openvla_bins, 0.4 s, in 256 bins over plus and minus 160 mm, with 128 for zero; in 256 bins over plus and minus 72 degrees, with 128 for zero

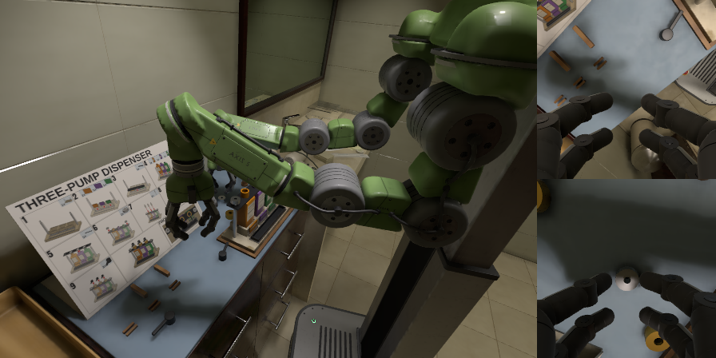R -177 33 1020, -8 85 52, 100 5 7, 23, tips 18 -20 147, 18 20 147, -18 19 147, -18 -20 147. L -168 109 609, -8 84 53, 94 -10 31, 24, tips 18 20 146, 18 -20 147, -18 -20 147, -18 20 146. Base. Camera 650, 8 -85 -52

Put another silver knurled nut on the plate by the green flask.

128 133 131 128 128 128 48 128 128 128 128 128 128 128 128 128 128 128 128 128 128 128 128 128 128 48 128 128 128 128 128 128 128 128 128 128 128 128 128 128 128
